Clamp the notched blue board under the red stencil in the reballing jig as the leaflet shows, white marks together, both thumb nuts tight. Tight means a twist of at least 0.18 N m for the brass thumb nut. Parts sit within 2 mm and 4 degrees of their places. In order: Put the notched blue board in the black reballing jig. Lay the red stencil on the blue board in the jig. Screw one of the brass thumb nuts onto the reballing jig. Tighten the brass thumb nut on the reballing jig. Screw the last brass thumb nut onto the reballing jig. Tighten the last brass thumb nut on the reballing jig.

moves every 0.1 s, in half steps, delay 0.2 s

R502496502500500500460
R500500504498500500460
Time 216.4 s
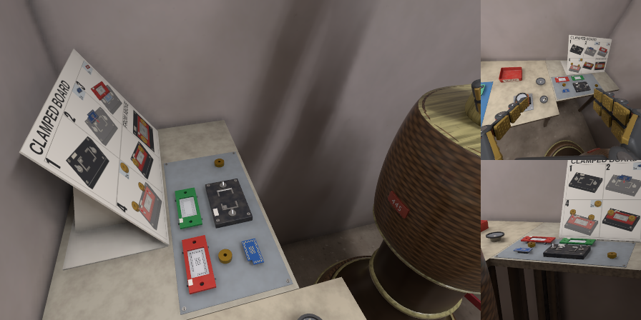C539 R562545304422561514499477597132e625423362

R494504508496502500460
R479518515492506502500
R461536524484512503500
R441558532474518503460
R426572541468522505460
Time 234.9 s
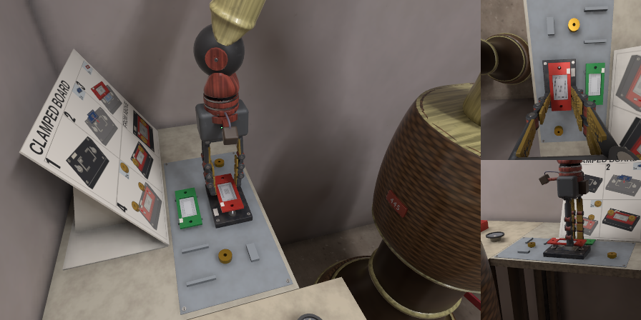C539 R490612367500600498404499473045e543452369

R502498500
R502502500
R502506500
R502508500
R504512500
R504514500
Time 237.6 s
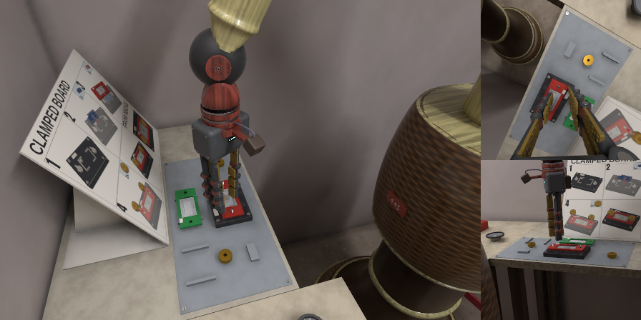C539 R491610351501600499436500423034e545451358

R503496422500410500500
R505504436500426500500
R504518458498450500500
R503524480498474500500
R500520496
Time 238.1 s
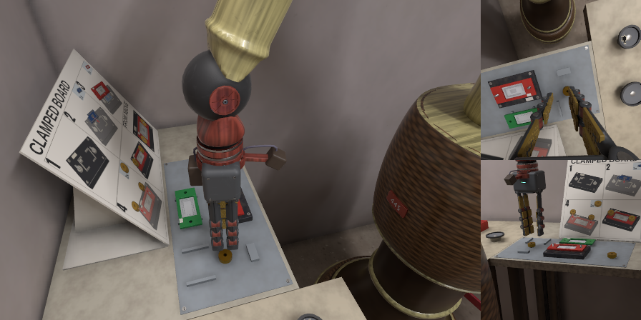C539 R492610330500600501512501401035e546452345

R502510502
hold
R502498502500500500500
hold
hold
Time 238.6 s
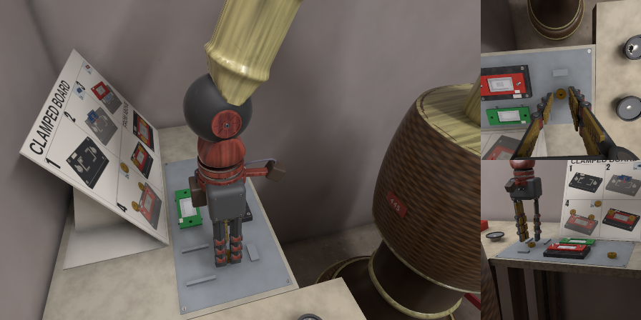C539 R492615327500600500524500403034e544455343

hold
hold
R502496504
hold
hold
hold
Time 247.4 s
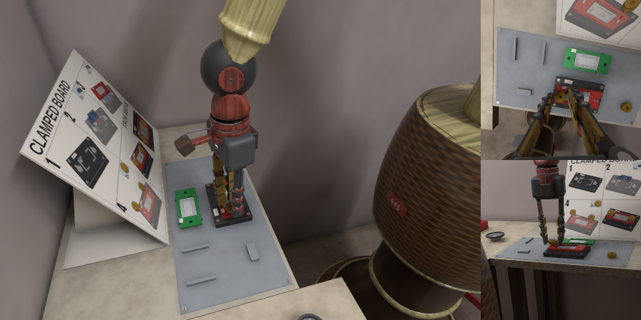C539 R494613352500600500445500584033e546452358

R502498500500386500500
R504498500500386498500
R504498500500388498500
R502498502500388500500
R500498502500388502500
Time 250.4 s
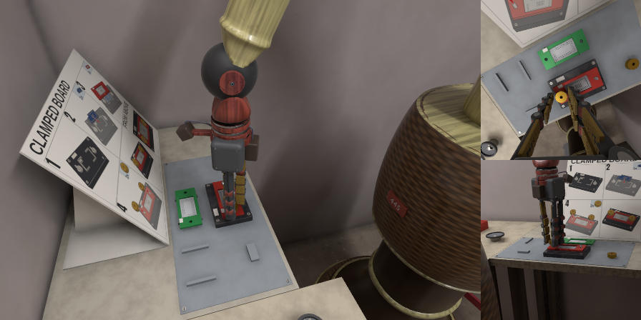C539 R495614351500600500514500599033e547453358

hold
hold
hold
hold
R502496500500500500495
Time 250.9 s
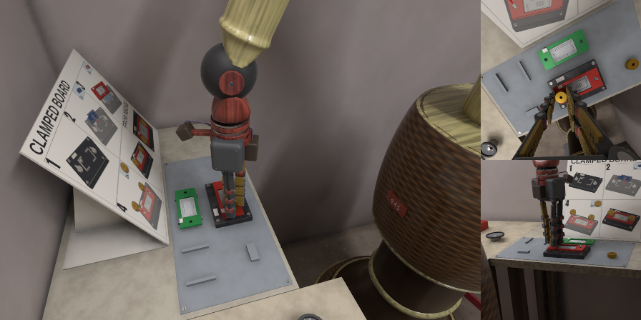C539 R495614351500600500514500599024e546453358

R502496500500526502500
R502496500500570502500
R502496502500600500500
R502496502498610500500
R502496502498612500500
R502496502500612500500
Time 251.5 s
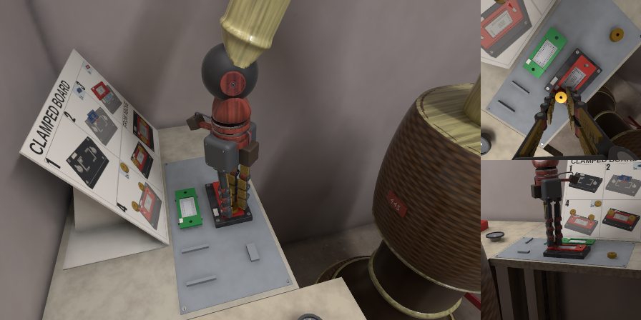C539 R494614351500600500562500578023e547453358

R502496502500612500500
R502496502500612500500
R502496502500614500500
R504496502500614500500
R504496502500612502500
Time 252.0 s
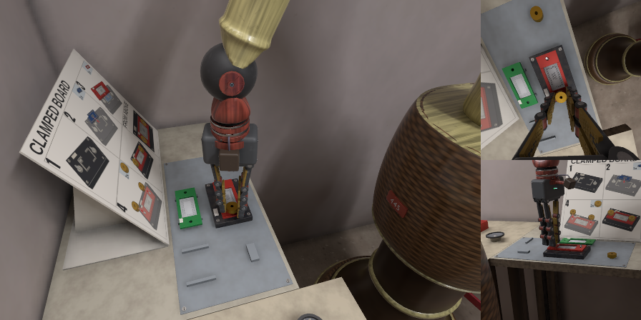C539 R494614351500600500599500487023e547454358

R504496500500612502500
R504496500500612500500
R504496500498612500500
R504496500498612500500
R504496500498614500500
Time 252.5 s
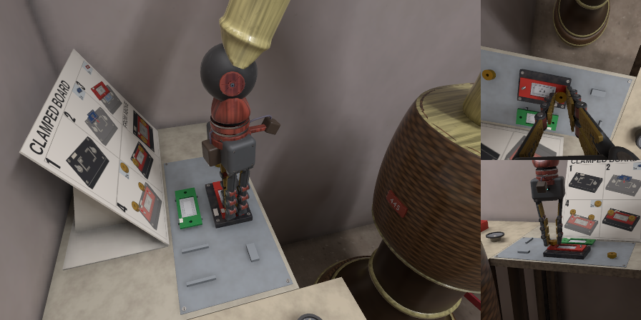C539 R494614352500600501539501408023e547454358

R504496500498614500500
R504496500498612500500
R504496500498612500500
R504496500500612500500
R504496498500612500500
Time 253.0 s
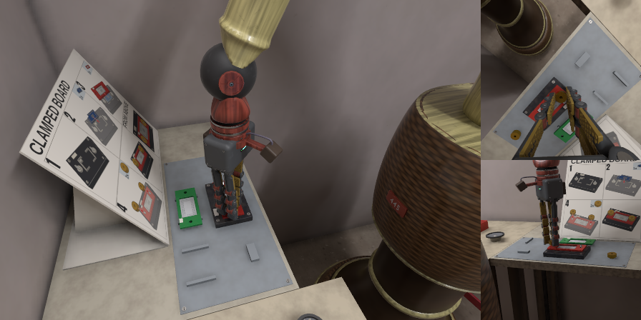C539 R494614352500600500441500419023e547454358

R502496498500612500500
R502496498498614500500
R502496498498614502500
R502496498500612502500
R502496498500612500500
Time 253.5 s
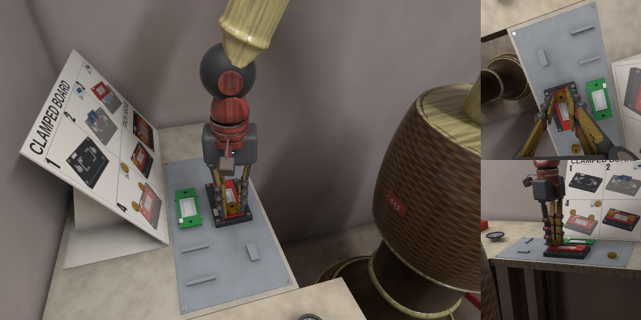C539 R494614352501600500400501509023e547454358

R502496500500612500500
R502496500500612502500
R502496500500588502500
R502494500500544500500
R502494500500512500500
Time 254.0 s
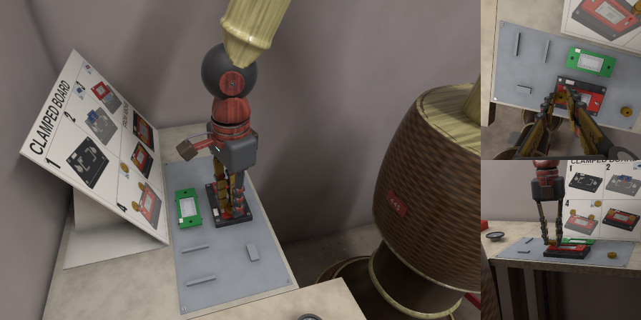C539 R495614352500600500455500589023e548454358

hold
hold
hold
R502494500500500500510
R502494500500500500509
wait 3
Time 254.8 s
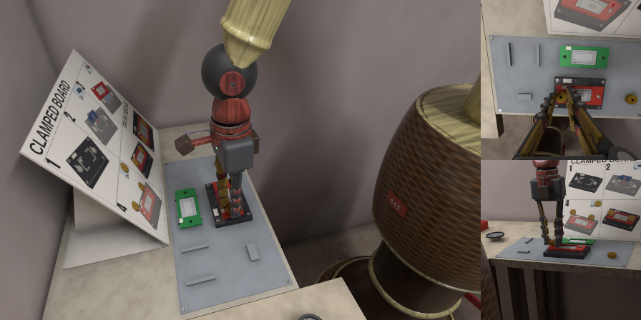C539 R495614351500600500465500594023e548454358

hold
R500500502500492500500
R500498502500454500500
R502498502500414500500
R502496500500392500500
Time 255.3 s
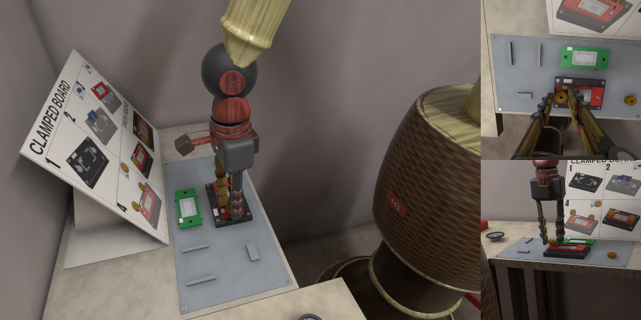C539 R494614351500600500460500591033e548454358

R502496500500388500500
R502496502500388500500
R502498502500388500500
R502498502500386498500
R502496500500386498500
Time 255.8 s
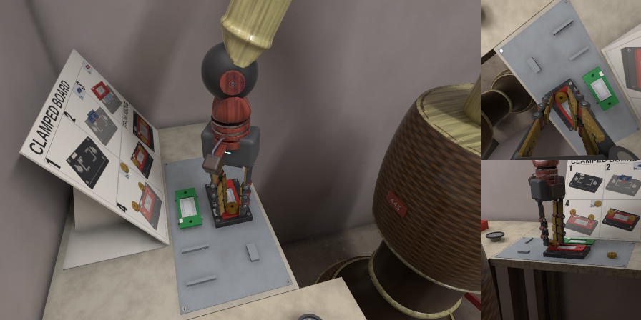C539 R495614351500600500402500517033e548454358

R502496500500388500500
R502496502500388500500
R502498502500388500500
R500498502500388500500
R502498502500388500500
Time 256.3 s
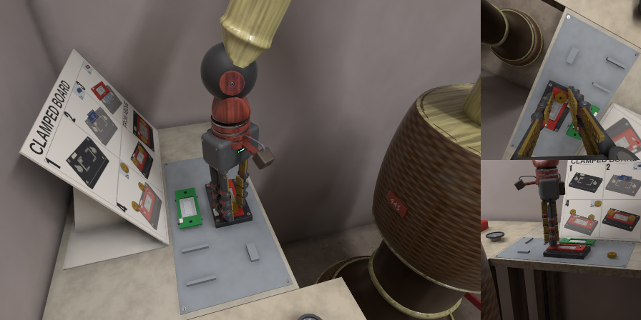C539 R495614351500600500435500424033e548454358

R502496502500388500500
R502496502500388500500
R502496500500388500500
R502498500500388500500
R502498500500388500500
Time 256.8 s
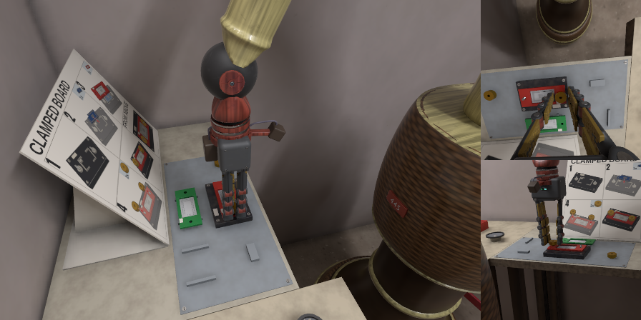C539 R494614352500600500532500405033e548454358

R502498502502388500500
R502496502502386500500
R502496500500386500500
R502496500500388500500
R502498502500388500500
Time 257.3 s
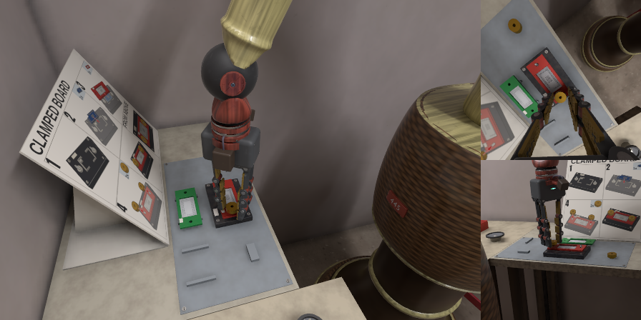C539 R495614351500600501598500479033e548454358

R500496502500388500500
R500496502500388500500
R502496500500388500500
R502498500500388500500
R502496502500394500500
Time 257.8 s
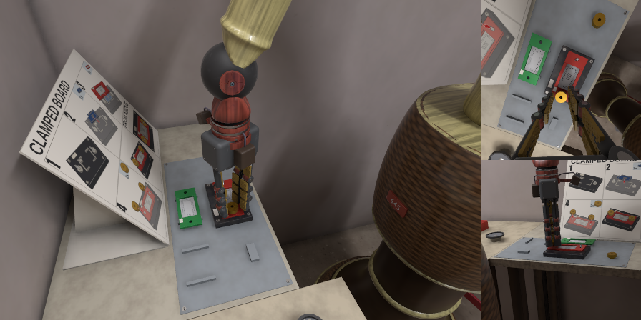C539 R494614351500600500568500573033e548454358

R502496502500434500500
R502496502500476500500
R502498500
R502498500500500500488
hold
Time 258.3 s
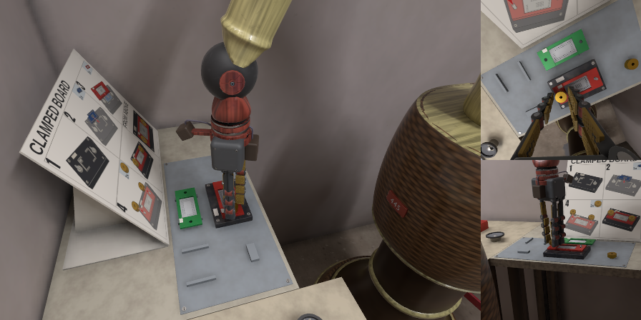C539 R495614351500600500515500599033e548454358

hold
hold
hold
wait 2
R502496500500500500494
R502496500500508500500
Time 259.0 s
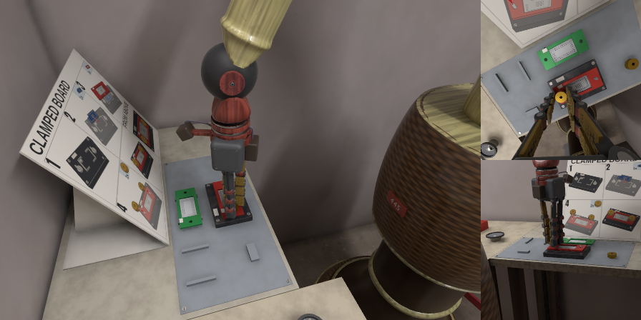C539 R495614351500600500515500599024e548455358

R502496502500546500500
R502496502500586502500
R502496502500608502500
R502496500500612500500
R502496500498612500500
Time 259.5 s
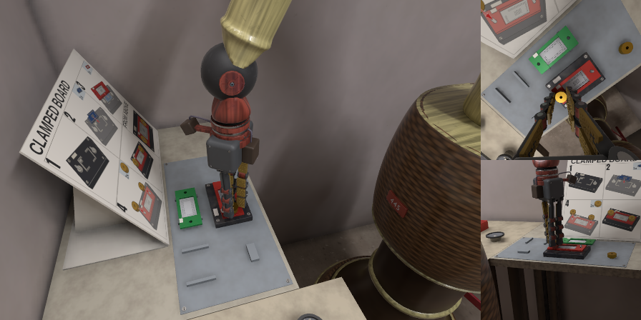C539 R494614351500600500545500589024e549455358

R502496502498612500500
R502496502500614500500
R504496500500614500500
R504496500500612500500
R504496500498612500500
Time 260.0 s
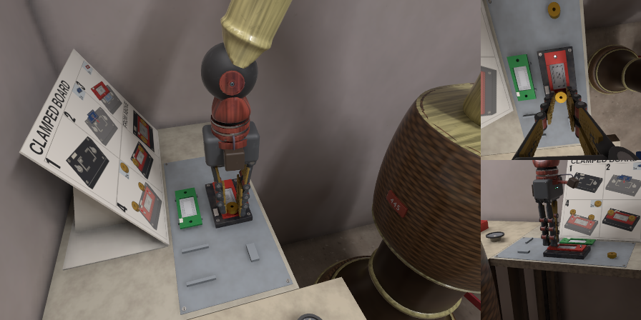C539 R494614352500600500600500507024e549455358

R504496500498612500500
R502496500500612500500
R502496500500612500500
R502496500500612500500
R502496500498614500500
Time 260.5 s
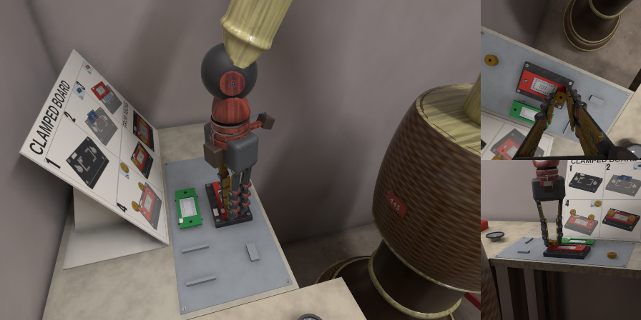C539 R494614352500600501557500418024e549455358

R502496500498614502500
R502496500500612502500
R502496500500612500500
R502496500498612500500
R502496500498612500500
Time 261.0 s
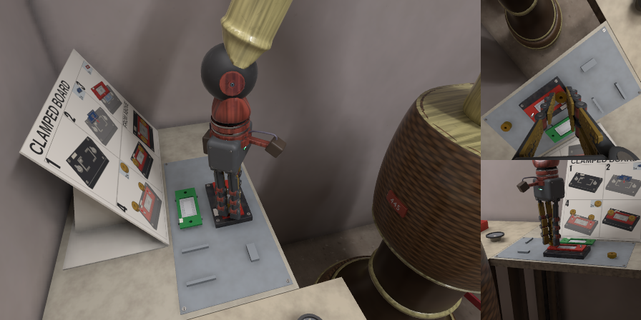C539 R495614352500600500459500409023e549455358

R502496500500612502500
R502496500500614502500
R502496500500614502500
R502494500498612500500
R502494500498612500500
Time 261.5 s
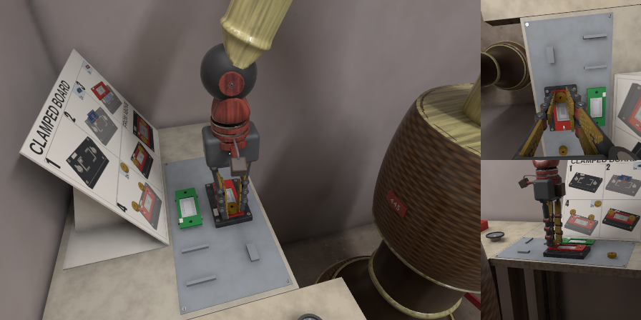C539 R495614351500600500401500488023e549455358

R502494502500612500500
R502494502500612500500
R502494500500606500500
R504494500500568500500
hold
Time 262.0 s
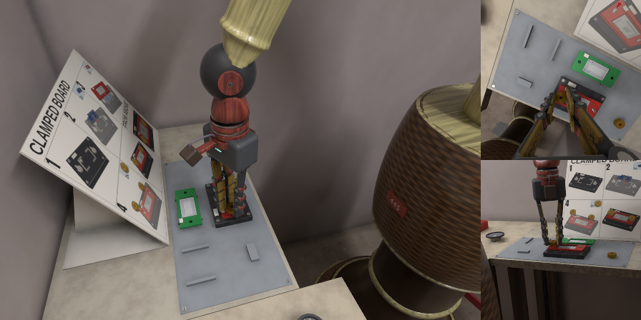C539 R494614351500600499439501579023e549455359

hold
hold
R504494500500500500510
R504494500500500500509
hold
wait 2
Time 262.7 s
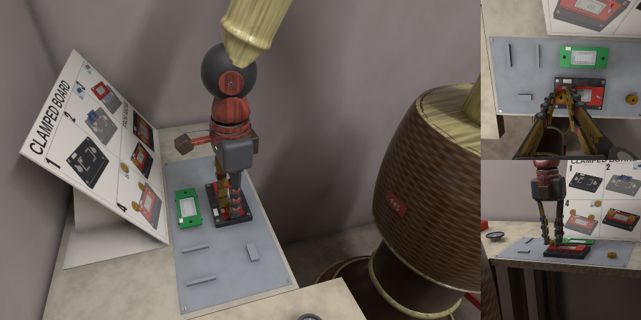C539 R494614351500600499466501594023e549455359

R500498502
R500498502500474500500
R500498502500430500500
R502498500500400500500
R502496500500388500500
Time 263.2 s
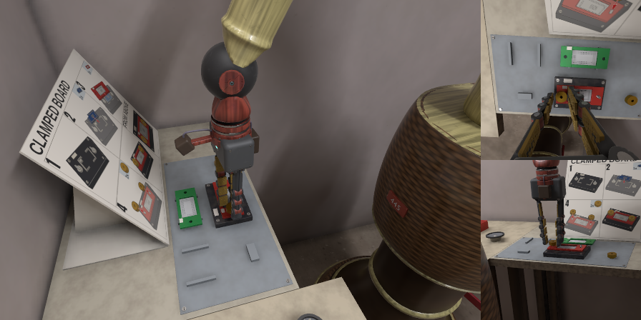C539 R495614351500600499459501591032e549455359

R502496502500388500500
R500496502500388500500
R502498502500388500500
R502496500500388500500
R502496500500388500500
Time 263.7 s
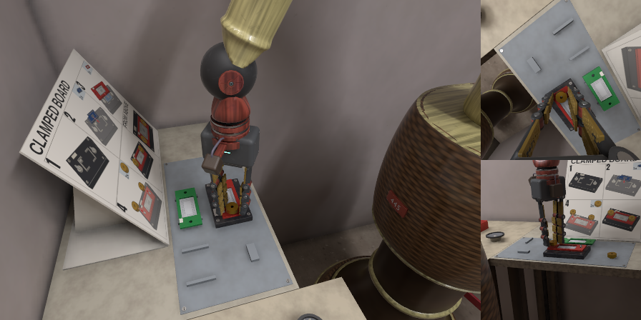C539 R495614351501600500401501517032e549455359

R500496502500386500500
R502498502500386500500
R502498502500388500500
R502496502500388500500
R502496502500388500500
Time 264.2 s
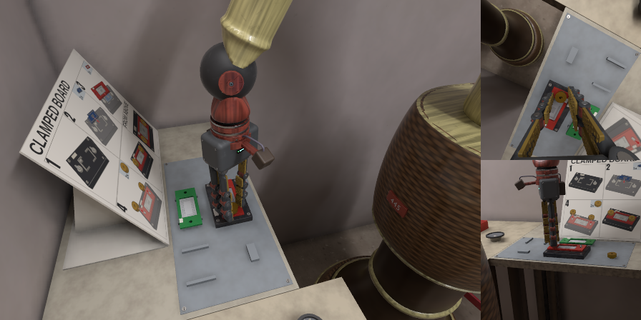C539 R495614351500600500435500424032e549455359

R502496500500388500500
R502498500500388500500
R500498502500388500500
R502498502500388500500
R502496502500388500500
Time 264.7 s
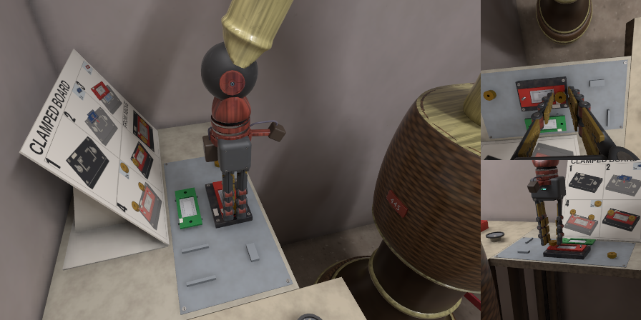C539 R495614351500600500532500405032e550455359

R502496500500388500500
R502498500502388500500
R502498500502386500500
R502496502500386500500
R502496502500388500500
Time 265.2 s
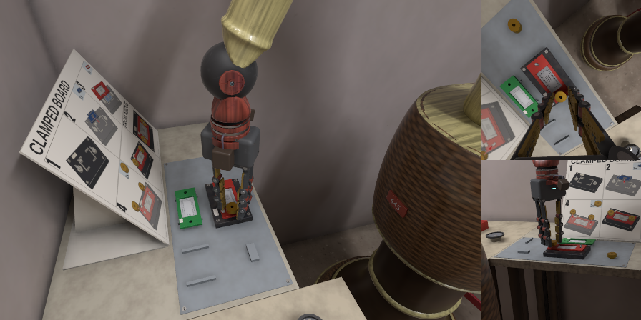C539 R494614351500600500595500468032e550455358

R502498502500388500500
R502498500500388500500
R502496502500388500500
R502496502500388500500
R502496502500412500500
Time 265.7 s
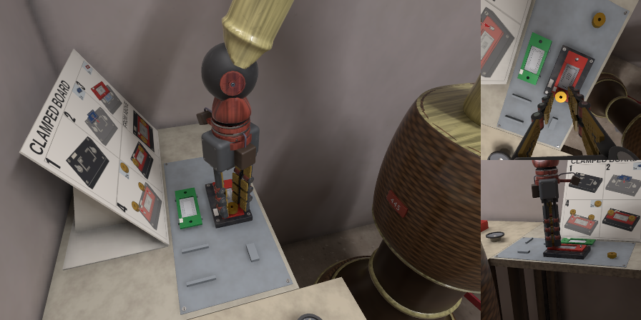C539 R495614351500600500568500573032e550455359

R502498500500456500500
hold
hold
R502496502500500500488
hold
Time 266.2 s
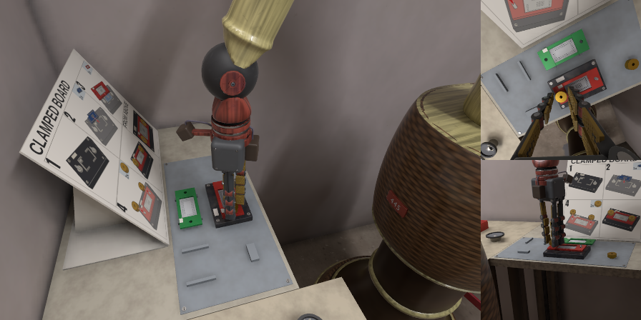C539 R495614351500600500514500599032e550455359

hold
hold
hold
hold
hold
hold
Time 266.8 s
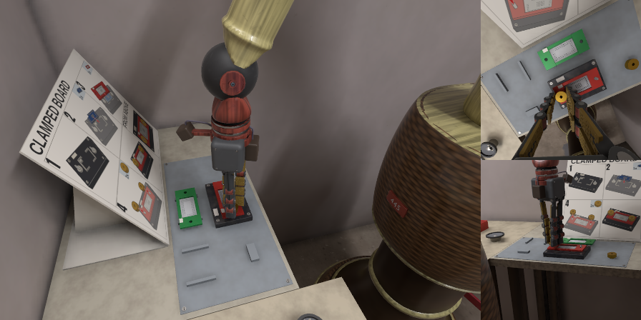C539 R495614351500600500514500599024e550455359

R502496502500526500494
R502496502500570500500
R502496502500600500500
R502496502500610500500
R502496502500612502500
R502496502500612502500
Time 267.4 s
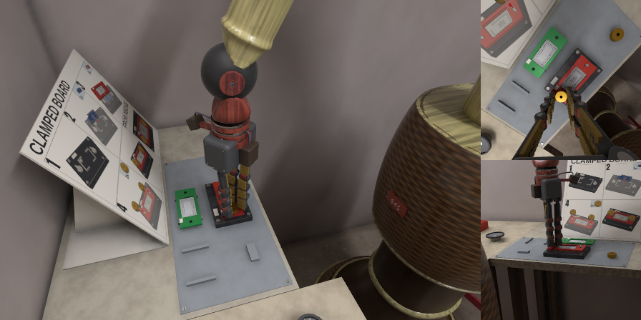C539 R494614351500600500562500578024e550455359

R502496502498612500500
R504496502498614500500
R504496502500614500500
R504496502500612500500
R504496502500612500500
